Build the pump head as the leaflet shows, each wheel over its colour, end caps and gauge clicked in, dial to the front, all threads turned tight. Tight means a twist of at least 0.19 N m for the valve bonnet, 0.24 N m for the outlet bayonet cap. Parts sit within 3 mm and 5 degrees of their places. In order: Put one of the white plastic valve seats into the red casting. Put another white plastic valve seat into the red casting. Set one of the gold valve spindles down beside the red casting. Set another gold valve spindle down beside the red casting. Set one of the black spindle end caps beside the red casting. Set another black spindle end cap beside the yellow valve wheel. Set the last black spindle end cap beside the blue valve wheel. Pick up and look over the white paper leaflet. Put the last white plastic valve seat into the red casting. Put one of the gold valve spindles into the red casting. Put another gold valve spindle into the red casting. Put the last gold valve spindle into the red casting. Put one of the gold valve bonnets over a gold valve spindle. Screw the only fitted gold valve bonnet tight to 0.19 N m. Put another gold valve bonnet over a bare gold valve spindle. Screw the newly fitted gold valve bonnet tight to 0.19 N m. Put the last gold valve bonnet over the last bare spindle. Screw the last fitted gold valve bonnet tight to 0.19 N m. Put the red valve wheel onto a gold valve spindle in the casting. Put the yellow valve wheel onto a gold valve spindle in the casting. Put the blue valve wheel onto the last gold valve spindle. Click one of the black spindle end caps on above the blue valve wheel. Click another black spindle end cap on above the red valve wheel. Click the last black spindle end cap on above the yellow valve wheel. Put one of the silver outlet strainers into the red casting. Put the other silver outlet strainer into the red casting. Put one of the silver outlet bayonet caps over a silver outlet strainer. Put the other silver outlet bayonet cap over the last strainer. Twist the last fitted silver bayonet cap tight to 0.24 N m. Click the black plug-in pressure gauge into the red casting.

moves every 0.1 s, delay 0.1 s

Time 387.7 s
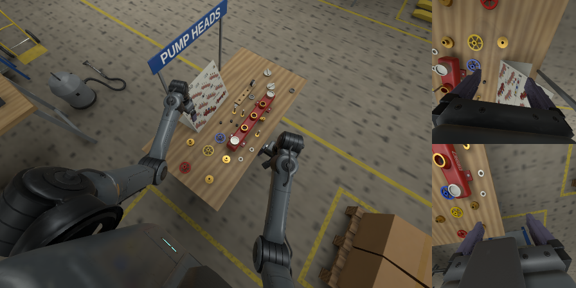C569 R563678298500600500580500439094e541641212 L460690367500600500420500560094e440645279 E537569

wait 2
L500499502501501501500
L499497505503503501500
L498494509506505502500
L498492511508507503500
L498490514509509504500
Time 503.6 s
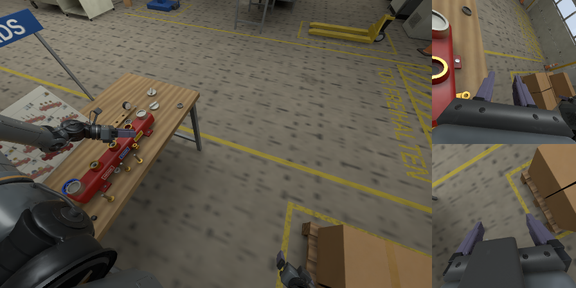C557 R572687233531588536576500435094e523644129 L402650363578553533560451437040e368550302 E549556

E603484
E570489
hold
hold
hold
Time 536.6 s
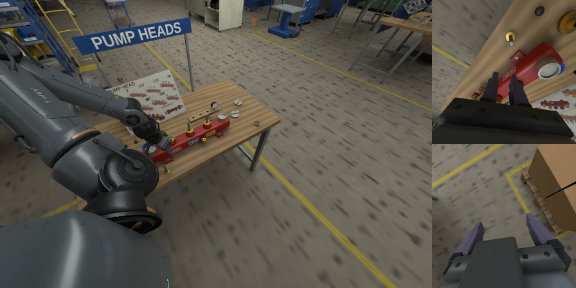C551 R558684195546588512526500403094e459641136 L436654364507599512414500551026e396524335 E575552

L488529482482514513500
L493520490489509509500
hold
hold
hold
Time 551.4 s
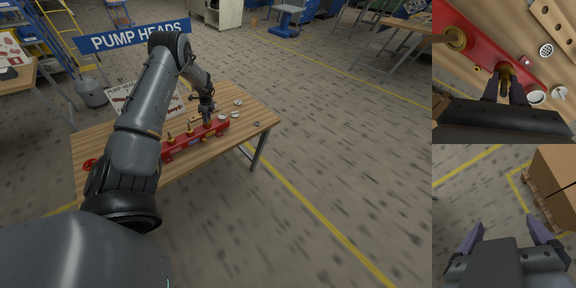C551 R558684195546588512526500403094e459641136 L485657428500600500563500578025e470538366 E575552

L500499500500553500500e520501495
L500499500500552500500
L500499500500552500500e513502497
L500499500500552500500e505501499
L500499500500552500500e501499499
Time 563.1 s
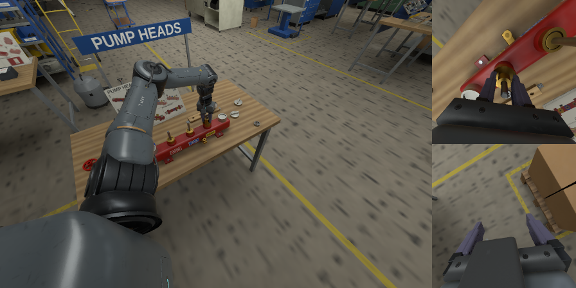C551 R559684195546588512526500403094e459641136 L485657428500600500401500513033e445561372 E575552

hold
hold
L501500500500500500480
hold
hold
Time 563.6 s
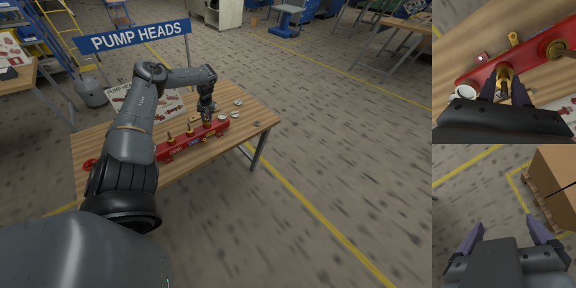C551 R559684195546588512526500403094e459641136 L485657428500600500400500509033e445561372 E575552

hold
hold
hold
L500500500500504500500
L500500500500522500500
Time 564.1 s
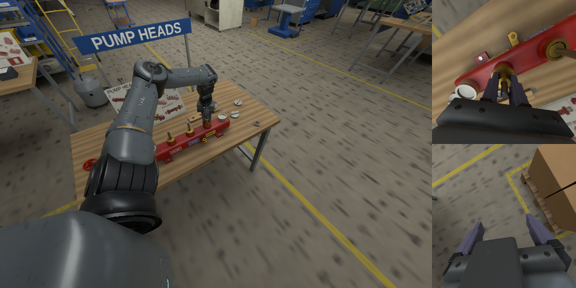C551 R558684195546588512526500403094e459641136 L485657428500600500401500512025e445561372 E575552

L500500500500542500500
L500500500500550500500
L500500500500551500500
L500499500500552500500
L500499500500552500500
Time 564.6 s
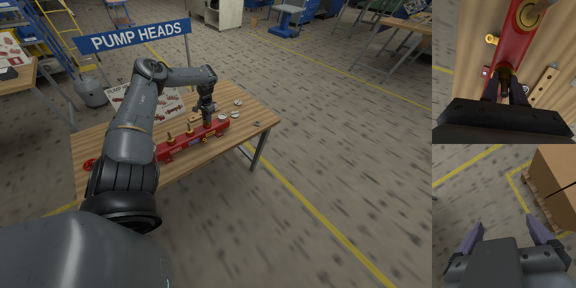C551 R558684195546588512526500403094e459641136 L485657428500600500447500585025e446558372 E575552

L500499500499552500500
L500499500499552500500
L500499500500552500500
L500499500500551500500
L500499500500551500500
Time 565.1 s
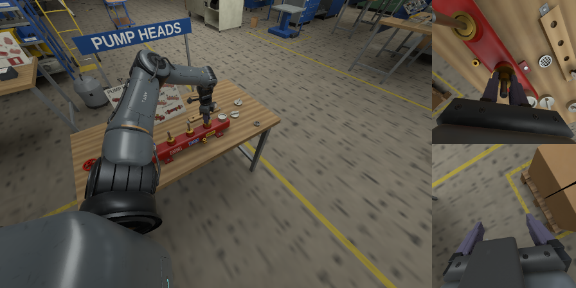C551 R558684195546588512526500403094e459641136 L485658428500600500542500591025e449552371 E575552

L500499500500552500500
L500499499500552500500
L500499499500551500500
L500499499500551500500
L500499499500552500500
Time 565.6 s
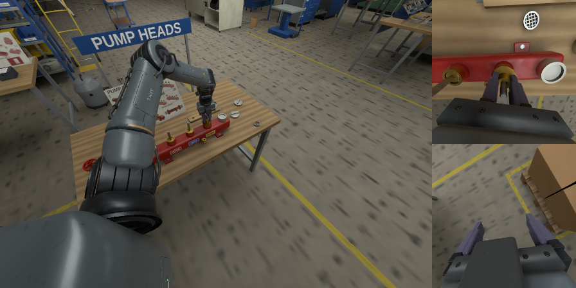C551 R558684195546588512526500403094e459641136 L485658428500600500599500516025e454546370 E575552

L500499499500552500500
L500499499500552500500
L500498499500552500500
L500498500500551500500
L500498500500551500500
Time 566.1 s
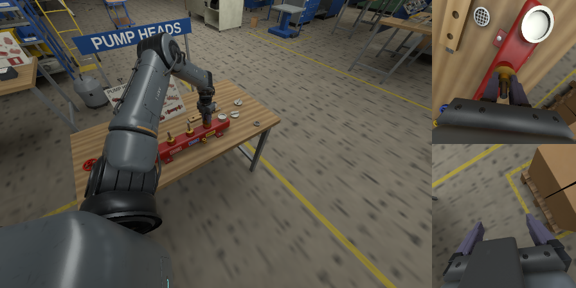C551 R559684195546588512526500403094e459641136 L485658428500600500568500427025e462540368 E575552

L500498500500552500500
L500498500500552500500
L500498500500552500500
L500498500500552500500
L500498500500551500500
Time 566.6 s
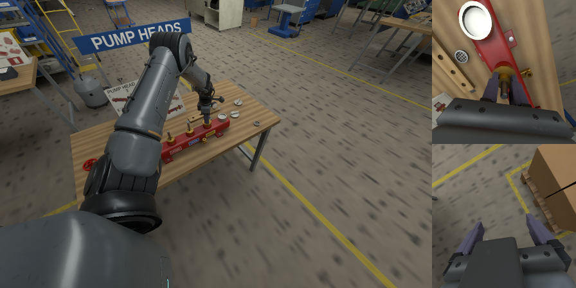C551 R559684195546588512526500403094e459641136 L485658428500600500476500403025e471539366 E575552

L500498500500551500500
L500498500500552500500
L500498500501552500500
L500498500501552500500e513502496
L500498500500552500500
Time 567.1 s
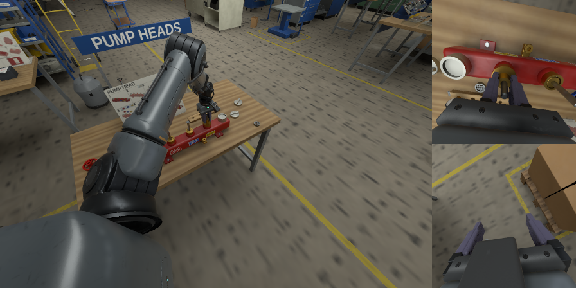C551 R559684195546588512526500403094e459641136 L485658428500600500406500466025e479540364 E575552

L500498500500548500500
L500498500500530500500
hold
hold
hold
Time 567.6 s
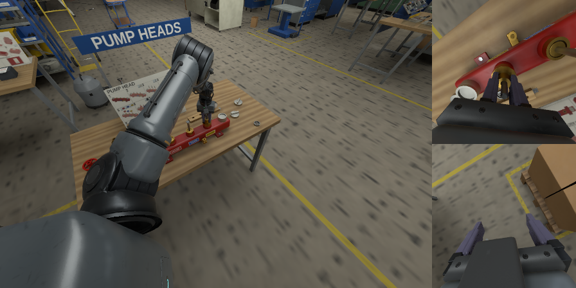C551 R559684195546588512526500403094e459641136 L485658428500600500401500512025e483542363 E575552

L500497500500500500510
L500497500500500500508
hold
hold
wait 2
L500501500500487500500
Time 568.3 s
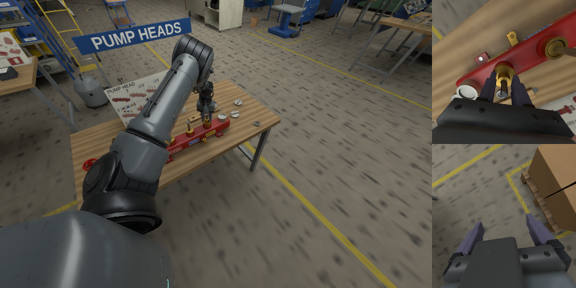C551 R558684195546588512526500403094e459641136 L485657428500600500401500512033e483542363 E575552

L500501500500467500500
L500501500500453500500
L500500500500449500500
L500500500500449500500
L500500500500449500500
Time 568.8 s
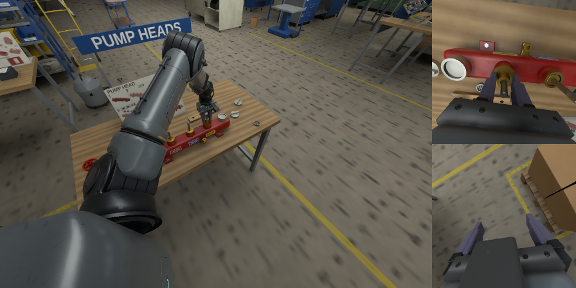C551 R558684195546588512526500403094e459641136 L485657428500600500423500436033e475538364 E575552

L500500500500448500500
L500500500500448500500
L500500500500449501500
L500500500500449501500
L501499501500449500500
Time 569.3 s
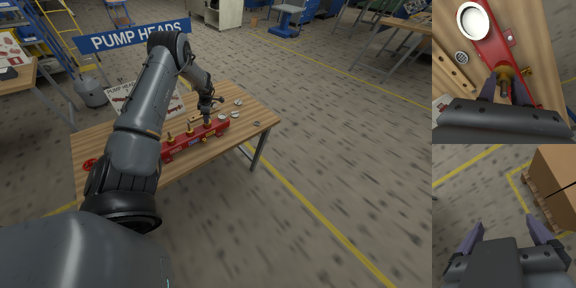C551 R559684195546588512526500403094e459641136 L485657428500600500511500401033e466538366 E575552

L500500500500449500500
L500500500500449500500
L500500500500449500500
L500500500501449500500
L500500500500449500500
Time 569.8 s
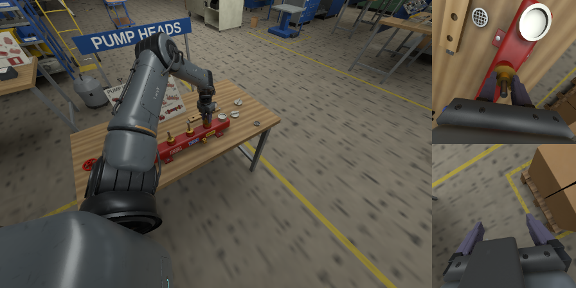C551 R558684195546588512526500403094e459641136 L485657428500600500589500454033e457542369 E575552

L500500500500449500500
L500500500500449501500
L500500500500449500500
L500500500500449500500
L500500500500449500500
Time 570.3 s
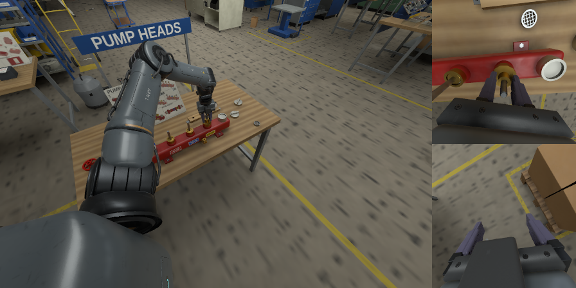C551 R558684195546588512526500403094e459641136 L485657428500600500588500548033e450549370 E575552

L500500500500449500500
L500500500500449500500
L500501500500449500500
L500501500500460500500
L500500500499481500500
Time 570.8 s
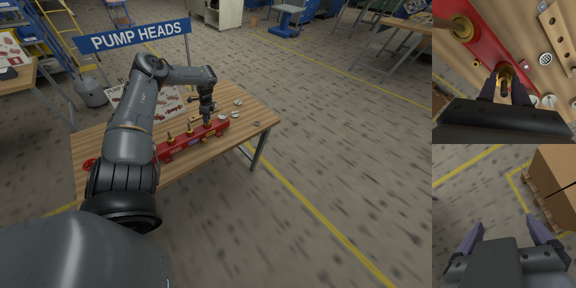C551 R558684195546588512526500403094e459641136 L485657428500600500515500599033e446556371 E575552

hold
hold
hold
L500500500500500500480
hold
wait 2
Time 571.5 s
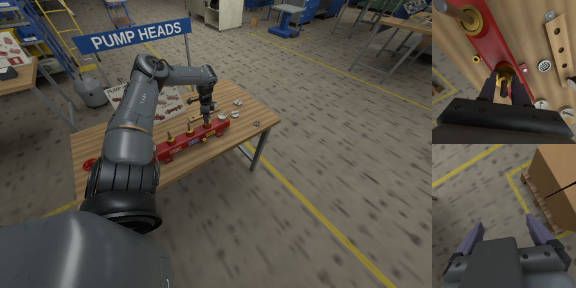C551 R559684195546588512526500403094e459641136 L485657428500600499511500599033e447556371 E575552

hold
hold
L500500500500513500500
L500500500500534500500
L500500500500549500500
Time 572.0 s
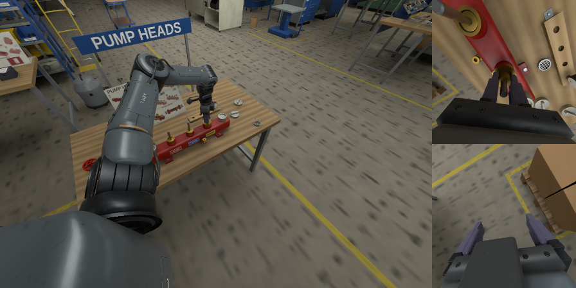C551 R558684195546588512526500403094e459641136 L485657428500600500526500597025e448555371 E575552

L500500500501554500500
L500500500501554500500
L500500500500553500500
L500500500500554500500
L500500500500554500500
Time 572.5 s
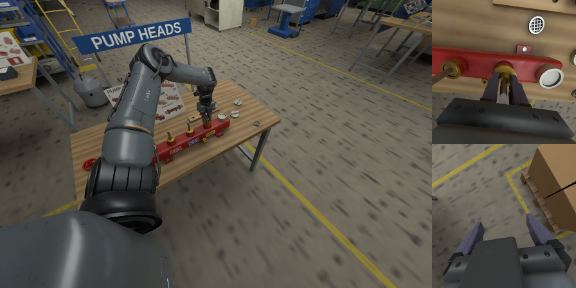C551 R558684195546588512526500403094e459641136 L485657428500600500596500529025e452547370 E575552

L500499500500554500500
L500499500500554500500
L500499500500553500500
L500499500500553500500
L500499500500554500500
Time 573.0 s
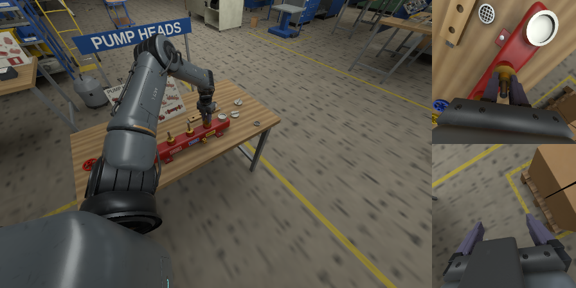C551 R558684195546588512526500403094e459641136 L485657428500600500574500433025e460541368 E575552

L500499500500554500500
L500499500500554500500
L500499500500554500500
L500499500500553500500
L500499500500553500500
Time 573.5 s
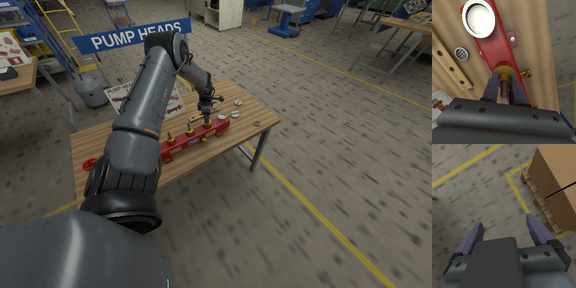C551 R558684195546588512526500403094e459641136 L485657428500600500481500402025e469538366 E575552

L500499500500554500500e522500495
L500499500500554500500
L500499500500542500500
L500499500500521500500
hold
